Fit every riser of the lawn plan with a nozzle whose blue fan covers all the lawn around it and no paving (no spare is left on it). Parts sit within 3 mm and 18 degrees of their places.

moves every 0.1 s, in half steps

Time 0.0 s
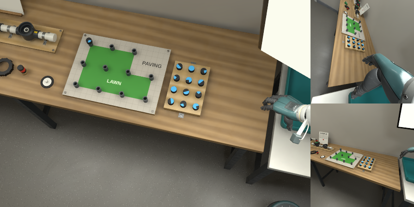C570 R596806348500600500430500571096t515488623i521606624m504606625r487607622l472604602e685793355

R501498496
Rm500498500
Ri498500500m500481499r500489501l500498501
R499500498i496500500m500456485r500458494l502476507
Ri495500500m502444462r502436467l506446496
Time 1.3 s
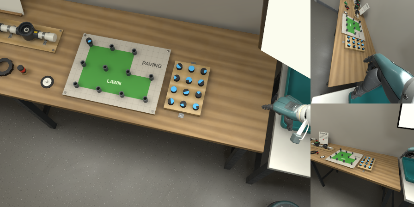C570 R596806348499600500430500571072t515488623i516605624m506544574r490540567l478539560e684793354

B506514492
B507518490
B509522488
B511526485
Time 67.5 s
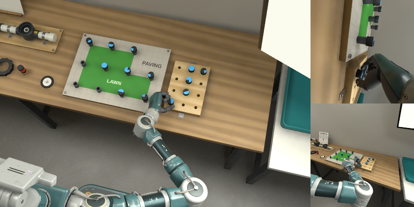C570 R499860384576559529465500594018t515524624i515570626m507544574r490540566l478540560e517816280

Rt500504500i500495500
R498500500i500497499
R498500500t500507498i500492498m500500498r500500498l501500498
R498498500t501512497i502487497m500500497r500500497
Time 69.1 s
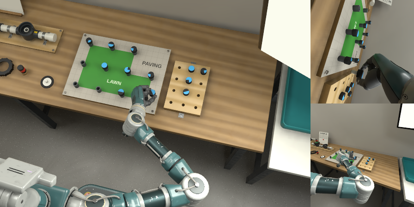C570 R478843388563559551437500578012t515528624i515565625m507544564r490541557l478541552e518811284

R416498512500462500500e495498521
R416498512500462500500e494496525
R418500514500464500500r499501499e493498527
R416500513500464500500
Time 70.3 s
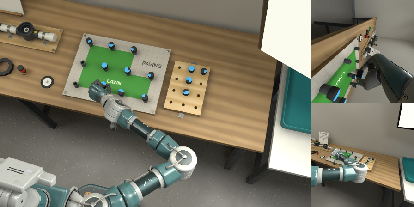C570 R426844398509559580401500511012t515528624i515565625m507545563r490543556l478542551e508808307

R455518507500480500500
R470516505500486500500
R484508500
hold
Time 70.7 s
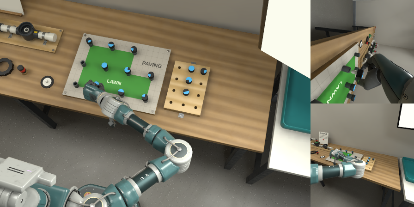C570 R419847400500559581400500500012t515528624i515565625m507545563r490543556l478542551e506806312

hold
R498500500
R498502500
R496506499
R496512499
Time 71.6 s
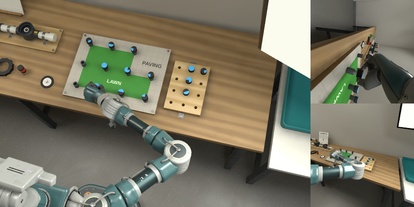C570 R418853400500559581400500500012t515528624i515565625m507545563r490543556l478542551e505810312

R498518500
R498512500
hold
hold
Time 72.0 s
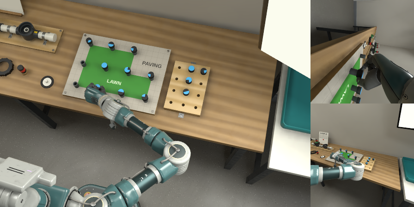C570 R418856400500559581400500500012t515528624i515565625m507545563r490543556l478542551e504811311

R499500498
hold
Rt501511498i502490498
Rt500504499i500497499
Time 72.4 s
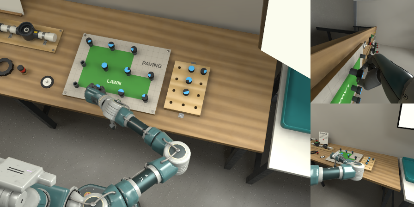C570 R418856400500559581400500500012t515528624i515565625m507545563r490543556l478542551e504811311

R498498500t500499500i500501500
Rt500498500
R496498499t500498500i500501500
Rt500498500i500502500
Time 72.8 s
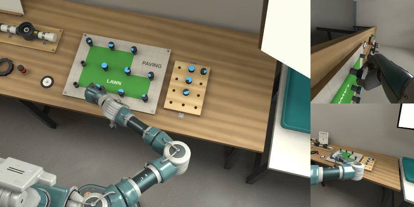C570 R419856400500559581400500500015t515526624i515567625m507545563r490543556l478542551e504811312

R497496497t500496500i500504500
R499484498t500497500m500500501r500500501l500500501
R500472498i500503500m500499505r500500503l500498504
R513464497500504500500t500499500m500498507r500499504l500499503
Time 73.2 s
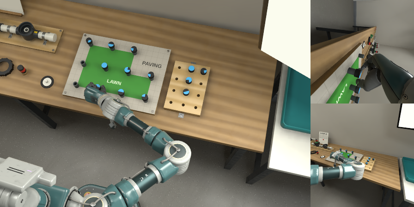C570 R419853400500559581400500500020t515522624i515571625m507545565r490542557l478541552e505810312

R530464497502512500500i500501500m500498508r500498507l501499504
R555470496502520500500t500499500m499500506r500499504
R578480493500528500500r500501503l501498504
R595488493500534500500r500500502l501499504
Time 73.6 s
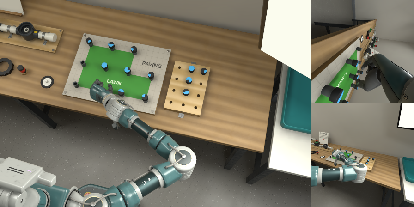C570 R430847399510559580401500513021t515522624i515572625m506543573r490541563l478540556e509809305

R603496493500538500500m500500501r500499503l501499503
R609500495502540499500m500500501l500500502
R609500495502540499500l500500501e522500448
R609500495500540498500
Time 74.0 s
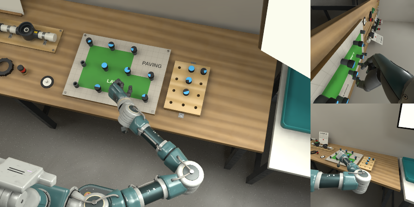C570 R453846398532558575408500539021t515522624i515572625m506543574r490540566l479539559e515811293

R609498495500540498500
R609500495500538498500
R609500495502538499500
R609500495502540499500
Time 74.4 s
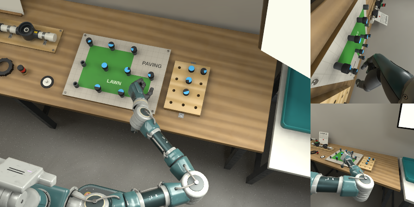C570 R478846397552558564422500563021t515522624i515572625m506543574r490540566l479539560e518810285

R609500495500540498500
R611504495500540498500
R608512497500538498500
R598520498500534498500
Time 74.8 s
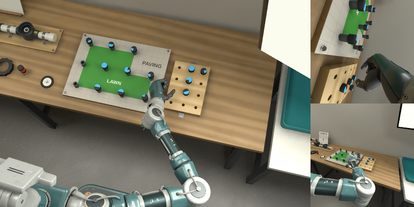C570 R501848395568557547443500582021t515522624i515572625m506543574r490540566l479539560e519810280

R583526499500530498500
R559530497500522500500e498506501
R536526497500514500500
R517514498
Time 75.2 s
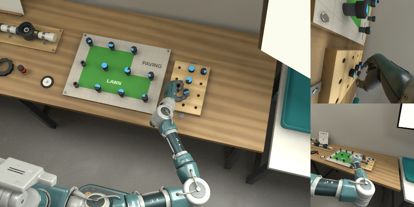C570 R516853395574557535458500591021t515522624i515572625m506543574r490540566l479539560e518812280

R502504499500502498500
hold
hold
hold
hold
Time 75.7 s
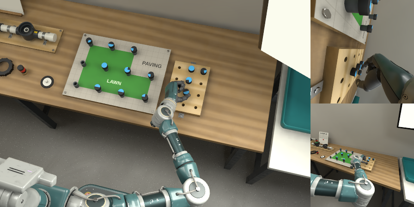C570 R516854395575556534458500591021t515522624i515572625m506543574r490540566l479539560e518812280

R498510500
R498520500
R499526498
R499522498t500502500i500497500
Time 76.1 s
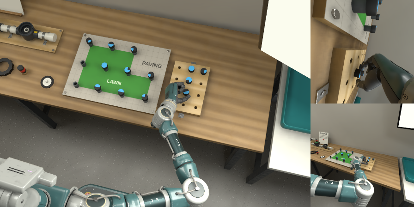C570 R516858395575556534458500591021t515522624i515572625m506543574r490540566l479539560e518814280

R498514500t500504500i500495500
R496506499i500495500
Rt500504500i500495500
R499500498t500503500i500496500
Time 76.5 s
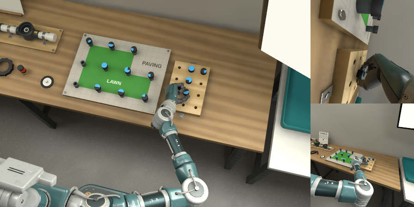C570 R516860395575556534458500591014t515526624i515567626m506543574r490540566l479539560e517815280

Rt500503500
R498496500i500495499
R498488500t501508498i501490497m500500497r500500497l500500498
R498476500t502513497i502486496l501500497
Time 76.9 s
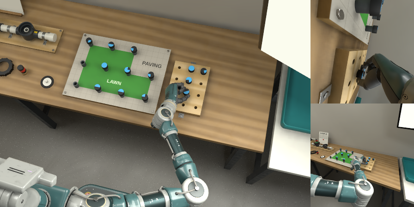C570 R516859395575556534458500591012t515527624i515565625m506543572r490540564l478539559e517815280

R499462498m500500497r500500497
R494454499t501514496i502486496m500500497r500500497l501501497
R483450502500498500500m500500497
R467450508500492500500m500500497r500500497l501500498
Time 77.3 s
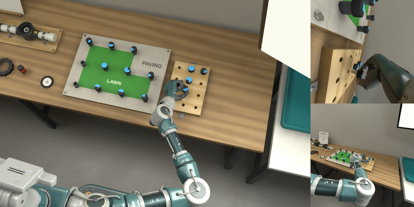C570 R514850395575556535457500590012t515527624i515565625m506543569r490540561l479540555e518811280

R445454515500486500500m500500497r500501497l500500498
R427462520500482500500
R409474526500478500500m500500497r500501497l500500498e491500535
R402484528500476500500e488504538
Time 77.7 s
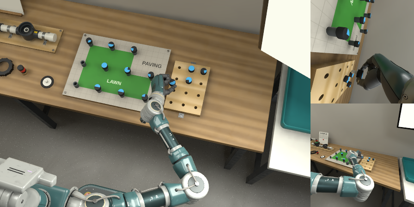C570 R499843400569557545445500584012t515527624i515565625m506543565r490541558l479540553e518811285

R397492529500474500500m500501498r500501498l500501498e483510541
R397496529500474500500e481512543
R397498529500474500500
R397498529500474500500m500501499r500501499l500501499
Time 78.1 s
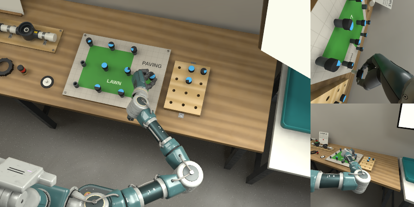C570 R477842407560557557431500572012t515527624i515565625m506544564r490542556l478541551e513813295

R400500528500474500500
R400500528502474500500
R399498530502474500500
R397498529500474500500
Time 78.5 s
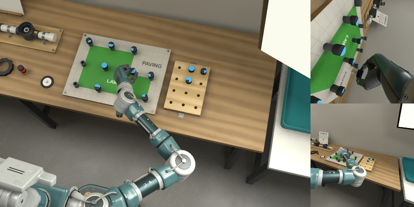C570 R456842414548556567419500558012t515527624i515565625m506545563r490542556l478542551e507816305

R399498530500474500500
R399498530500472500500e464492553
R399498530500474500500e461488554
R399498530500474500500
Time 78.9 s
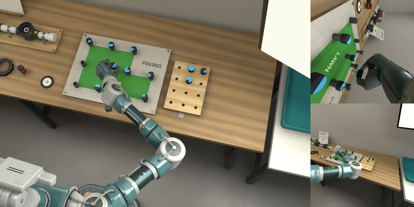C570 R435843421535556575409500542012t515527624i515565625m506545563r490542556l478542551e499815316

R399500530500474500500
R399498530500474500500
R399502530500474502500
R402508528500474502500
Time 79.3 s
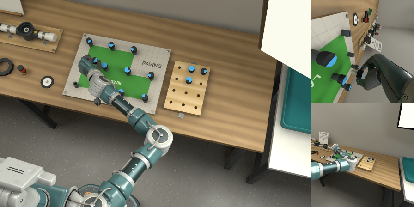C570 R414843428520557580403500524012t515527624i515565625m506545563r490542556l478542551e488812327

R412512527502476500500
R424516522502480500500
R445518515500486500500
R463516509500490500500
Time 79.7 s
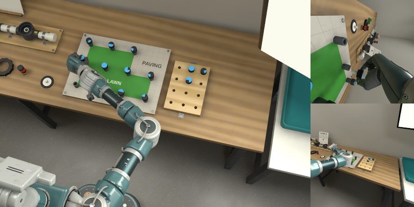C570 R400847432510557582401500512012t515527624i515565625m506545563r490542556l478542551e478810334

R481508503
hold
hold
R499500498
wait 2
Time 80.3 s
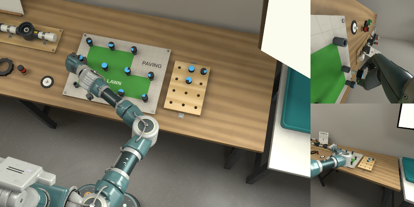C570 R398847433509556582401500511012t515527624i515565625m506545563r490542556l478542551e476810335

R496506499
R496514499
R496520499
R499522498
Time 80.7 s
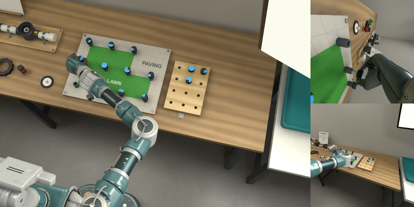C570 R398850433509557582401500511012t515527624i515565625m506545563r490542556l478542551e475811335

R499526498
R499526498
R498520500
R498512500
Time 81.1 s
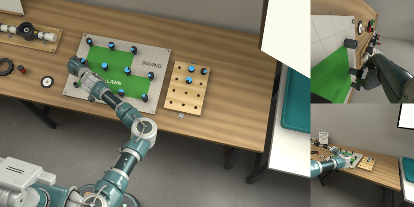C570 R398855433509557582401500511012t515527624i515565625m506545563r490542556l478542551e474814335

R499506498
hold
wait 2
Rt500507498i501493498
R499498498t501500500i500499500
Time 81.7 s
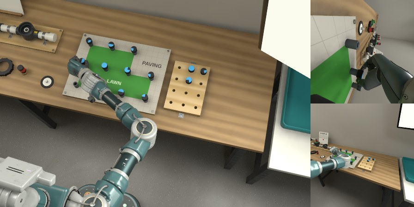C570 R398856433509557582401500511013t515527624i515565625m506545563r490542556l478542551e474815335

Rt500499500i500501500
Rt500498500i500501500
Rt500498500i500502500
R496496499t500497500i500502500
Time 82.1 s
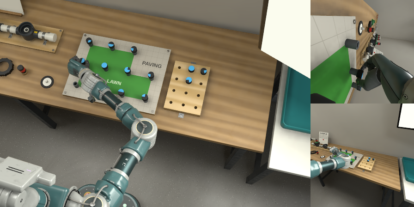C570 R398856433509557582401500511016t515525624i515568625m506545563r490542556l478542551e474815334

R496484499t500497500i500504500
R499470498i500504500m500499502r500499502l500499501
R514462495500504500500m500499506r500499504l500499504
R530464495500510500500t500499500r500497505l501498506
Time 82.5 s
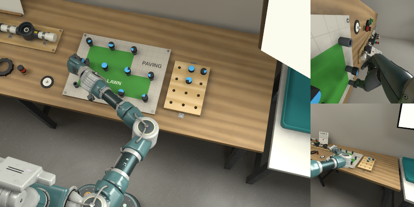C570 R400850433510557582401500513020t515523624i515572625m506544567r490541558l478540553e476812335

R553472493500516500500m500500506r500499506
R573480490500520500500m500500502l500500502
R590488488500526500500m500500502r500501503l500500502
R598496488500528498500m500500502r500500502
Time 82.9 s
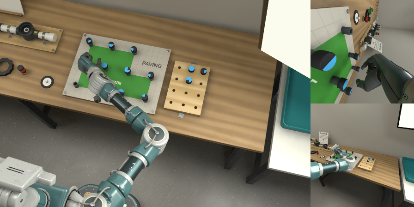C570 R417846431523557579404499528021t515522624i515572626m506544570r490541564l478540557e484814329

R602500489500530498500r500500502
R604500490500530500500m500500502r500500502l501500502e541508463
R604498490500530500500m500500502e538504464
R604498490500530498500m500500502e536502466
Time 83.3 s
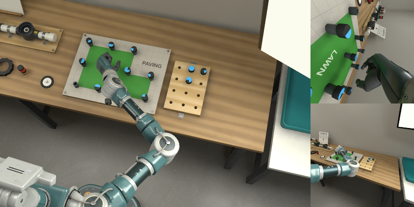C570 R437846429537557574411500545021t515522624i515572626m506544573r490540566l479539559e493816321

R603500492500530498500
R603500492500530500500
R604500490500530500500
R604498490500530498500
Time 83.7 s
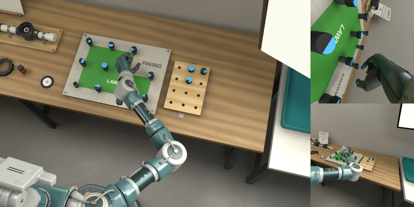C570 R463846427553557563424500565021t515522624i515572626m506544574r490541566l479539559e500817314

R604498490500530498500
R605498492500532500500
R603498492500532500500
R603500492500530498500
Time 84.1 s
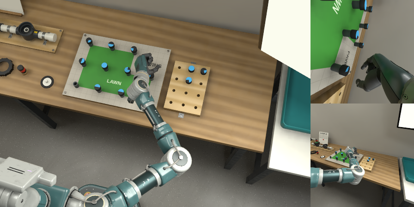C570 R485846425566557549440500580021t515522624i515572626m506544574r490541566l479539559e503817309

R606500490500530498500e514492485
R606498490500530500500e513488489
R603496492500530500500
R605500492500530500500
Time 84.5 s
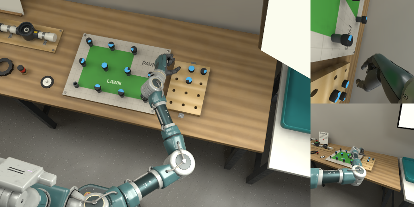C570 R506846423574557536457500590021t515522624i515572626m506544574r490541566l479539559e506815306

R605504492500530498500
R603512492500528498500
R591520492500526498500
R578526493500522500500
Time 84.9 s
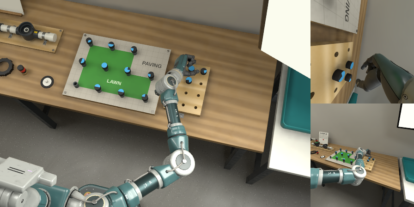C570 R530850420580557519478500597021t515522624i515572626m506544574r490541566l479539559e506816306

R555528496500516500500
R536524495500512498500
R515514498
hold
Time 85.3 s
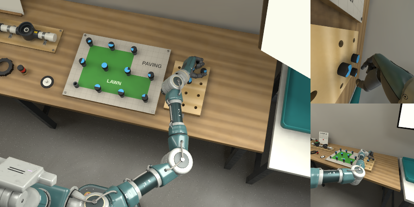C570 R537854420582556513485500599021t515522624i515572626m506544574r490541566l479539559e504817308

hold
hold
R499498498
hold
hold
R499496498
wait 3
R497510497
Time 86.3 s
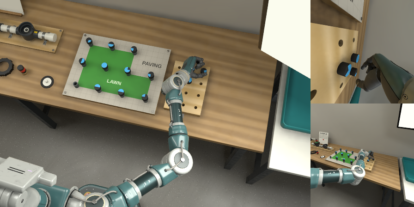C570 R537854420582556513485500599021t515522624i515572626m506544574r490541566l479539559e504817308

R497520497
R497526497
R499522498t500502501i500497500
R499514498t500504501i500494500
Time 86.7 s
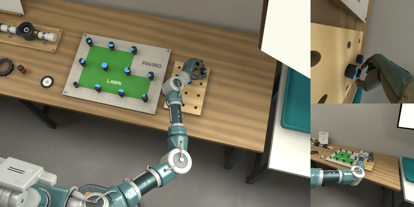C570 R537858420582556513485500599021t515522624i515572626m506544574r490541566l479539559e503819308

R498506500
Rt500505500i500495500
Rt500506499i500495499
Rt501511497i501490497m500500498r500500497l500500498
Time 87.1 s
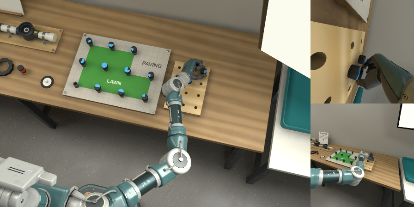C570 R537860420582556513485500599014t515527625i515567626m506544574r490541566l479539559e503820308

Rt501514496i502486496m500500497
R497488497m500500497l501500497e504490501
R497476497m500500497r500500497
R499460498i502486496m500500497l501500498
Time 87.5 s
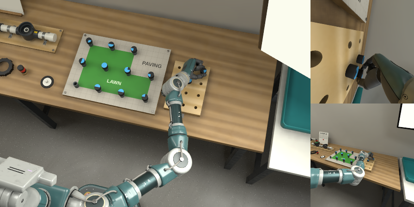C570 R537858420582556513485500599011t515528624i515566625m507544570r490540563l479540557e504818308

R495454497m500500497r500500497l500500498
R482448497500496500500
R462450494500492500500m500500497r499500497l500500498
R438454490500486500500
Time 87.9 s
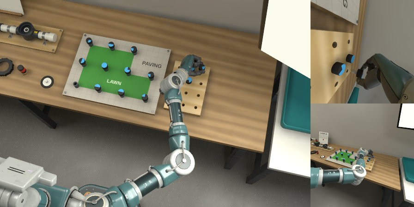C570 R533848419581556515482500598011t515528624i515565625m507544567r490540560l479540554e506815306

R416462489500482500500i502487496m500500497r500501497l500501498
R398474486500478500500
R388486486500476500500m500501498r500501498l500501498e507500489
R384494485500476500500
